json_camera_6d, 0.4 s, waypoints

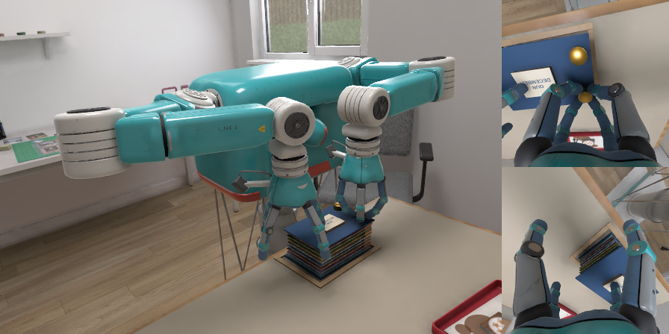R 77 125 664, 9 93 36, 77 -29 56, 126, tips 0 -73 123, 72 0 123, 0 73 123, -72 0 123. L 217 91 731, 8 93 35, 29 -36 89, 15, tips 0 14 122, 14 0 122, 0 -14 122, -14 0 122. Base. Camera 1308, -8 -93 -36
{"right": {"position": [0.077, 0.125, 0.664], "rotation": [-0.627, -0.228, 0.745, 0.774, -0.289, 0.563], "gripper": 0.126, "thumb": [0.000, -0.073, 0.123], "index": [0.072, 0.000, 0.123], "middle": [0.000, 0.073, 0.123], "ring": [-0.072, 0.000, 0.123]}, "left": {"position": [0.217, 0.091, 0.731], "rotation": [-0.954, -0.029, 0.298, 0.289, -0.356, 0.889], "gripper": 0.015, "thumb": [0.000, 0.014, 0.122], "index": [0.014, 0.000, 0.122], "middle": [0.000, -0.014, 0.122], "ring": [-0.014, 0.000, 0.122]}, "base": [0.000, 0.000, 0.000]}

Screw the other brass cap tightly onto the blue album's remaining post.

{"right": {"position": [0.077, 0.127, 0.665], "rotation": [-0.627, -0.231, 0.744, 0.776, -0.277, 0.567], "gripper": 0.117, "thumb": [0.000, -0.073, 0.123], "index": [0.073, 0.000, 0.123], "middle": [0.000, 0.069, 0.124], "ring": [-0.072, 0.000, 0.123]}, "left": {"position": [0.217, 0.091, 0.732], "rotation": [-0.773, -0.159, 0.614, 0.629, -0.323, 0.707], "gripper": 0.000, "thumb": [0.000, 0.005, 0.117], "index": [-0.001, 0.003, 0.114], "middle": [0.003, -0.001, 0.115], "ring": [-0.001, 0.003, 0.115]}, "base": [0.000, 0.000, -0.001]}
